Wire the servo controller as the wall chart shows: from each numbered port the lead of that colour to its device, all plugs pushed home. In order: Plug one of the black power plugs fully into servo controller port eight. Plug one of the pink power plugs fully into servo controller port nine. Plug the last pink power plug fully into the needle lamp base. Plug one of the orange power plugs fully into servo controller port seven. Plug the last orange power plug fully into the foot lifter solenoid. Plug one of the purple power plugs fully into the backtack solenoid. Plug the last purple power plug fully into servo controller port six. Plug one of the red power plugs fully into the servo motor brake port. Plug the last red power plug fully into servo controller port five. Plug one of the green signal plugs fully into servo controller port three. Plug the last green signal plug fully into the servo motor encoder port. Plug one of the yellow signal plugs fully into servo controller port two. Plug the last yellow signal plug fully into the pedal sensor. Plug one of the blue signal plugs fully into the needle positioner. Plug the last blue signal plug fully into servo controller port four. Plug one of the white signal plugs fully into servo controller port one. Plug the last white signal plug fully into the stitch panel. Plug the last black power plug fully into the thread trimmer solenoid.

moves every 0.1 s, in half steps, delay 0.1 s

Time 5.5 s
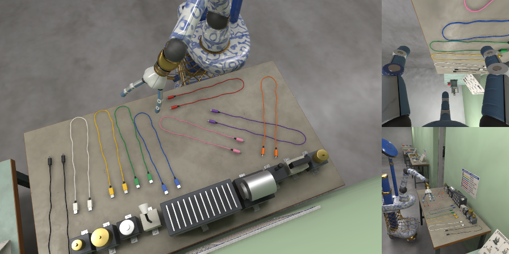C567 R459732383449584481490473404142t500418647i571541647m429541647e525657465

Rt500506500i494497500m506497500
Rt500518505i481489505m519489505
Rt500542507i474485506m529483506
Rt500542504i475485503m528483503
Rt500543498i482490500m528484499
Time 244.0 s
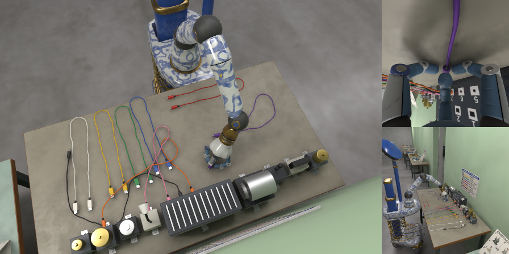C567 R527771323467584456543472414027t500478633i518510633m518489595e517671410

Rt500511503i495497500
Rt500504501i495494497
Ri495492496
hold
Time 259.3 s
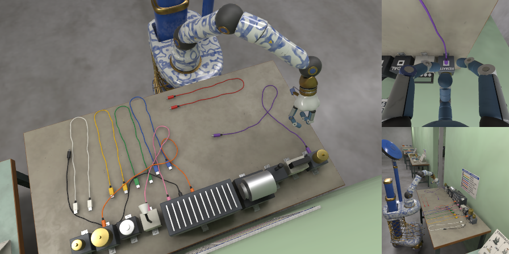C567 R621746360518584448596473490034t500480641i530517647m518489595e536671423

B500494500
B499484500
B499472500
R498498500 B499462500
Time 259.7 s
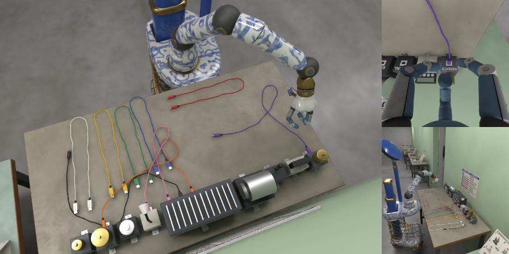C567 R618746359518584448596473490034t500480641i530517647m518489595e534671422

B498453500
B498447500
B498443500
B498440500
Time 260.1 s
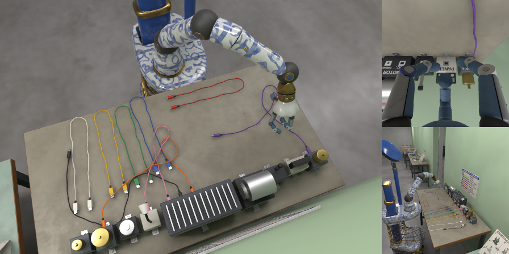C567 R597746352518584448596473490034t500480641i530517647m518489595e516671416

B498441500
B498444500
B498451500
B498458500
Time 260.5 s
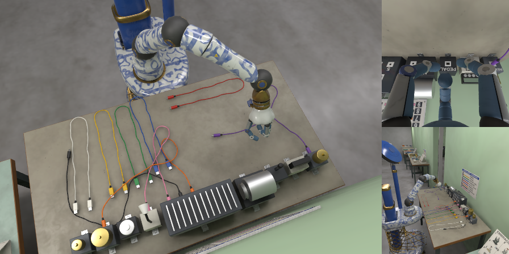C567 R573746344518584449596473490034t500480641i530517647m518489595e492671408

B499468500
B499480500
B500491500
hold
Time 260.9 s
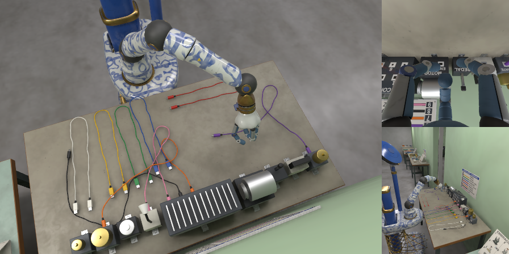C567 R562746341518584449596473490034t500480641i530517647m518489595e479671404

hold
hold
hold
hold
R495496508500508500500t500500492i488494486m478513530
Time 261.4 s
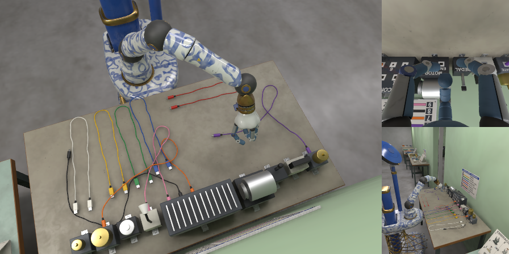C567 R562746341518584449596473490034t500480641i530517647m518489595e478671404

R487494519500518500500t500497492i490495486m466520536
R486496523500528500500t500497493m469518528
R483500519500534500500m477513513
R485504517500538500500t500499499i501500499
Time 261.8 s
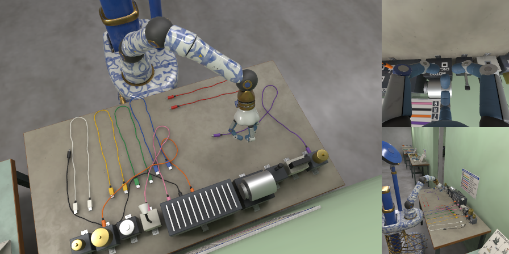C567 R560745344512584447594473478020t500478633i519512634m491505628e479670406

R483506515500540500500
R485508513500538500500
R485508513500538500500
R485508511500538500500
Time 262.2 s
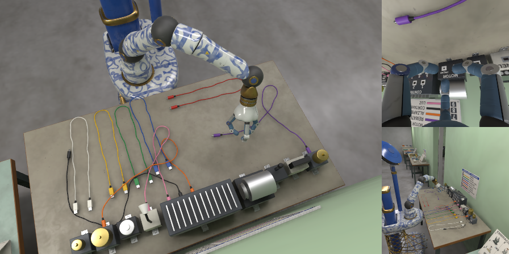C567 R556746347497584445584472453030t500477632i520512633m480511632e484672409

R485510513500538500500
R485510511500540502500
R485510511500540502500
R485512511500538500500
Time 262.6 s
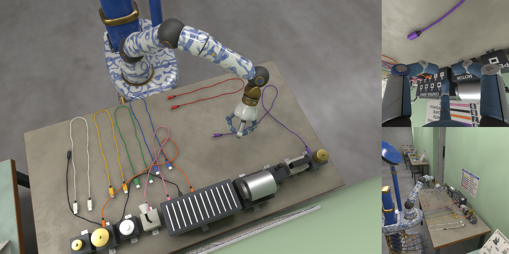C567 R553748350482584449567472431030t500477632i520512633m480511632e490675409

R483512511498538500500
R485512511500538500500
R485514509500538500500
R485514509500538500500
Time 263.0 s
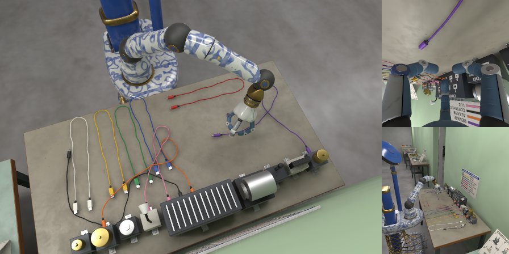C567 R549751352468584455545472415030t500477632i520512633m480511632e494680409

R483514511500538500500
R483516509500538500500
R483516509500538500500
R483520509500538500500
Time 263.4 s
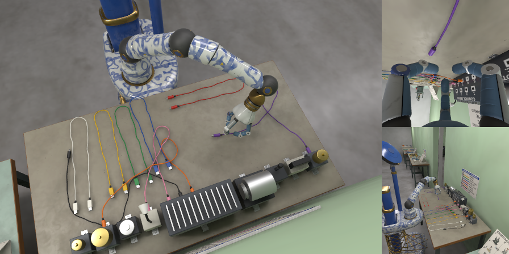C567 R545754355457584466520472406030t500477632i520512633m480511632e498685407

R481522509500538500500
R479526508500538500500
R478530506502536500500
R480532505502528500500
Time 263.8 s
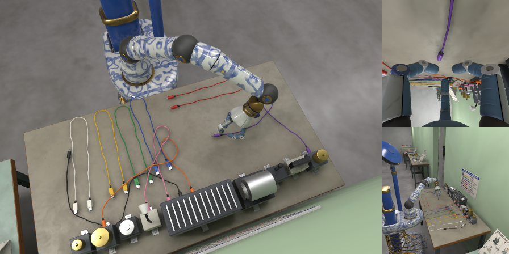C567 R541759357449584479493471404030t500477632i520512633m480511632e500689405

R484528503500518500500
R490518501
hold
hold
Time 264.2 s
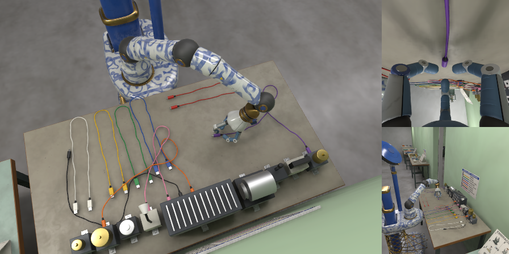C567 R538764358447584487479472406030t500477632i520512633m480511632e501691403

hold
Rm511494503
Rm515492497
Rm519490485
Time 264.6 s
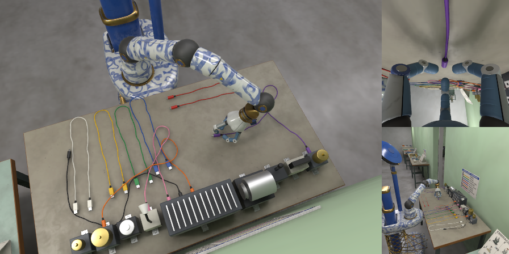C567 R537765358447584487479472406027t500477632i520512633m485509635e501691403

Rm518490483
Rm516491481
Rm513492481
Rm511493481
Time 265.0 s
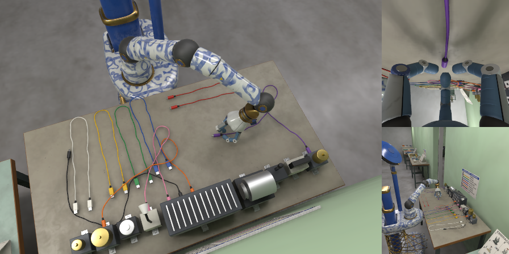C567 R537765358447584487479472406020t500477632i520512633m507497614e501691403

Rm509494484
hold
hold
hold
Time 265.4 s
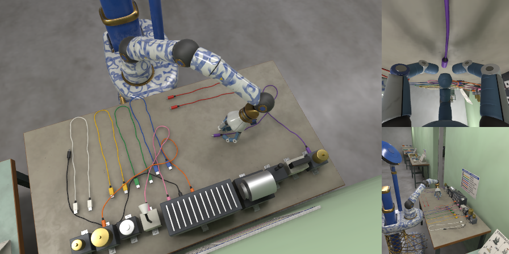C567 R537765358447584487479472406028t500477632i520512633m517490596e501691403

R490506501500504500500
R480512500500506500500e487492489
R482518499500506500500
R488522501
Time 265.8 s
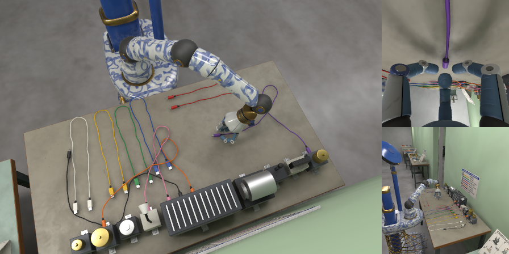C567 R535766358446584488476472407028t500477632i520512633m518489595e499690402

R494520500
R498516498
R500510500
hold
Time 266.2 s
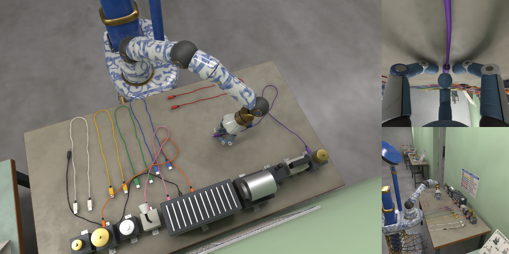C567 R534771358446584489476472407028t500477632i520512633m518489595e499691401

hold
hold
Rt500511507i489493503
Rt500516507
Ri489493503
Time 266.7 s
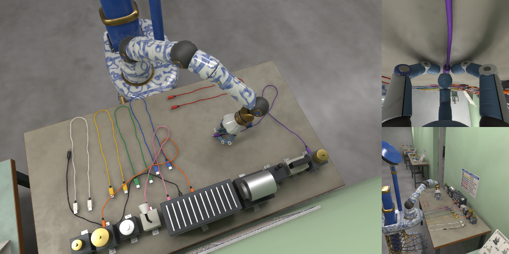C567 R534770358446584489476472407025t500480634i518510634m518489595e499691401

Ri486491497
Ri485488493
hold
Rt500505498i489487492
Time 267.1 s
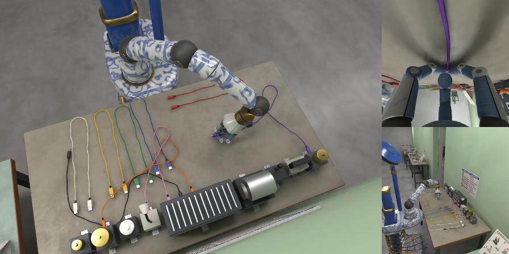C567 R534770358446584489476472407015t500489641i510510639m518489595e499691401

Ri491487493
hold
Ri492487494
hold
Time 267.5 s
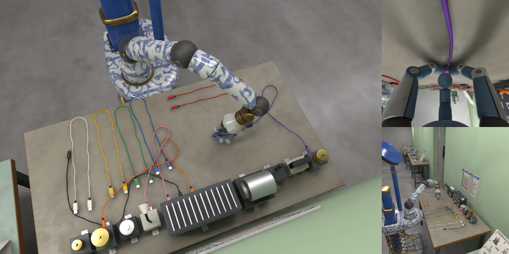C567 R534770358447584489475472407014t500489641i509511639m518489595e499691401

hold
Rt500516498i485486491
Rt500524494i484486490
R496508496t500525491
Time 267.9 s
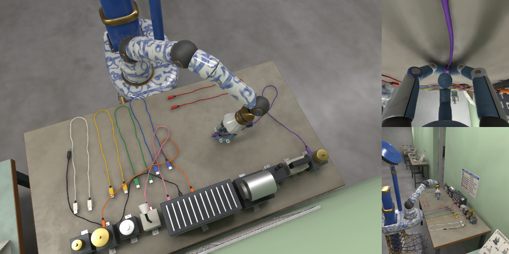C567 R534770359446584489476472407013t500492643i508513641m518489595e499691401

Rt500530482
Rt500525481
Rt500517487
Rt500507493
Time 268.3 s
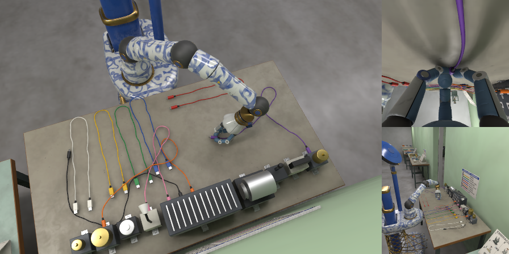C567 R534770358446584489476472407014t500502643i506522642m518489595e499691401

hold
hold
hold
R502494502
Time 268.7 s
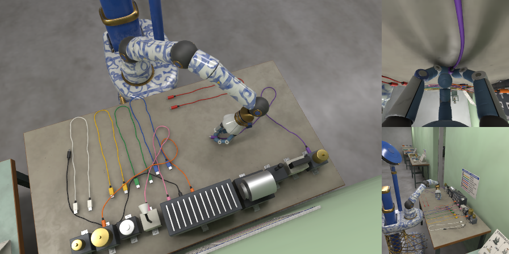C567 R534770358446584489476472407013t500499642i505520641m518489595e499691401

R508482503
R523470506
R533460506t500502496
R518442501500494500500t500499497
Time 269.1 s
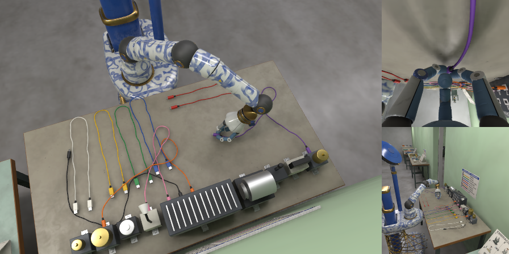C567 R536767359446584489476472407013t500496644i503518641m518489595e500691401

R495426492500488500500t500498497
R474424480500478500500t500506494i494485492
R466436470500468502500t500511492i496493496
R462452469500464502500t500508498i497497498
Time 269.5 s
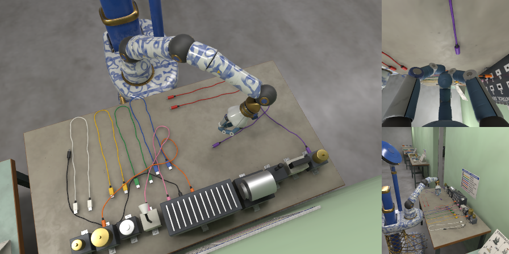C567 R536753357448584484484472405008t500491642i494500631m518489595e497686404

R462464469500462502500t500505501
R461472467500462502500t500502502
R463478467500462500500t500500502
R465482466500462500500t500499502
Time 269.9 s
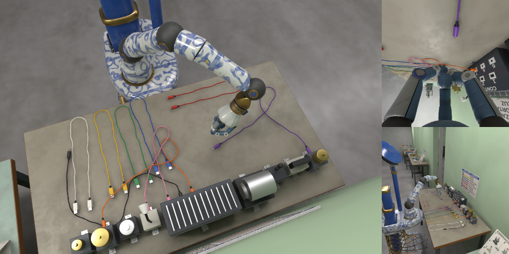C567 R527744348454583469514473405007t500496643i490498629m518489595e487675406

R463484465500464500500t500498502
R465486465500464500500t500498502
R465488465500462500500
R465490465500462500500t500499501
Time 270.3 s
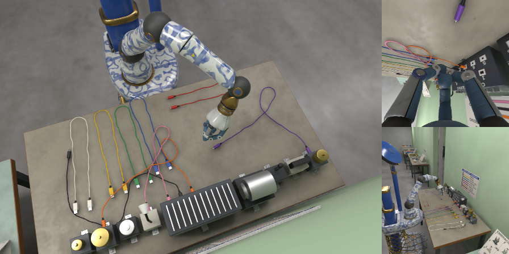C567 R520741340465584458540473412009t500494645i490497629m518489595e477668409

R467492462500464500500
R469494462500464502500
R469494460500462500500
R469494460500462500500
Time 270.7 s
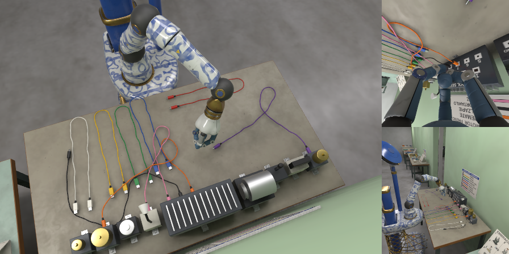C567 R514740333475584451560473424009t500493646i491497629m518489595e468662411

R471496462500464500500
R475498462500464500500
R477498462500462500500
R481500465500462500500
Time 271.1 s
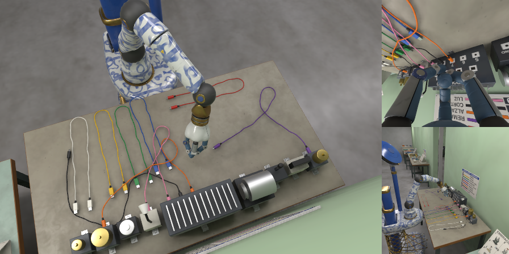C567 R509739324489584446578474443009t500493646i491497629m518489595e461660413

R483504467500462500500
R488504471500462500500
R492506475500462500500
R496508478500462500500
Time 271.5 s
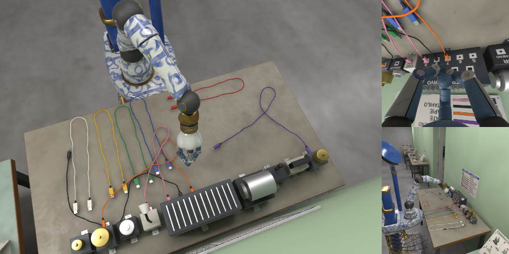C567 R506739317505584446591474467009t500493646i491497629m518489595e455659411

R501510482500464500500
R507510489500462500500e470508476
R514512495500462500500
R518516501500462500500
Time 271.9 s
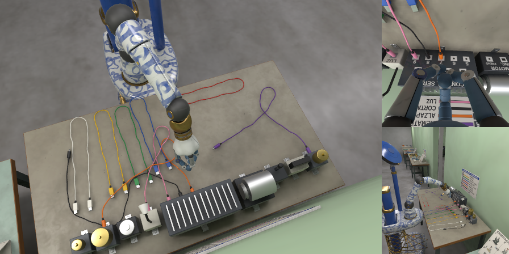C567 R507742314521584450597474497009t500493646i491497629m518489595e450660408

R523516508500464500500
R519512509500474500500
R512506505500486500500
R506502504500494500500
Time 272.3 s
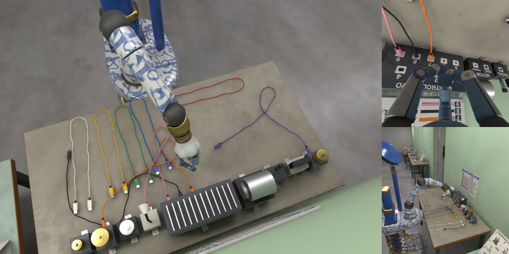C567 R511744315531584455595475518009t500493646i491497629m518489595e445662403

hold
hold
hold
hold
R495500514
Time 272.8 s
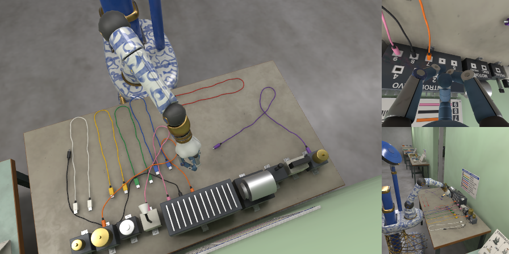C567 R512745315532584455595475519009t500493646i491497629m518489595e445662403

R488504531
R483522543
R483546545502500498500
R487564537
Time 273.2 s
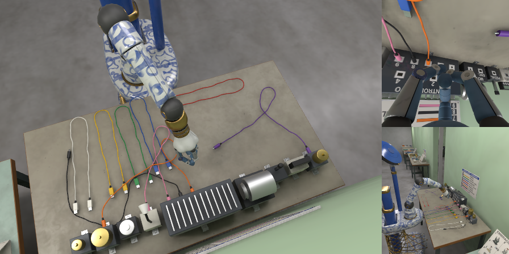C567 R509748322532584455595474519009t500493646i491497629m518489595e444660407

R488572527
R491576519
R495574512
R499552508
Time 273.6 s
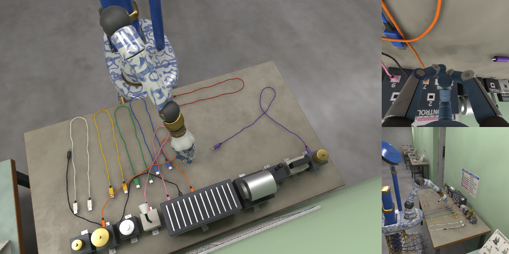C567 R507764327532584456594473519009t500493646i491497629m518489595e446660406

R498528504
hold
Rt500501499
R500502500t500503496
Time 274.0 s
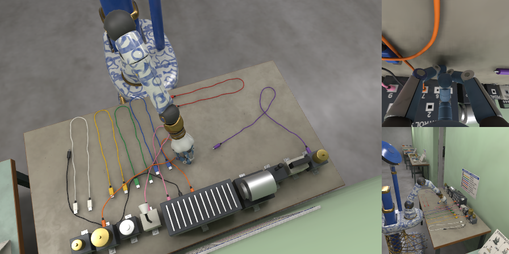C567 R507769328532584456594473519008t500494645i491497629m518489595e449662404

Rt500504494
Rt500504494
Rt500503497
Rt500500493i514505504m490506525
Rt500492495i519508505m478513534
